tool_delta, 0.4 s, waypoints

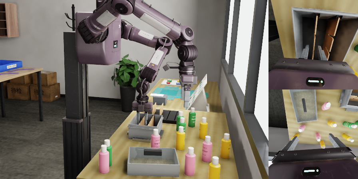R 226 330 1225, 0 100 0, 5 0 100, 110. L 55 558 1580, 0 100 0, 97 0 -24, 30. Base. Camera 624, 0 23 97, 100 -2 0

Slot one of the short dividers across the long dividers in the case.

R500500500500500500500 L500501499 B500500500
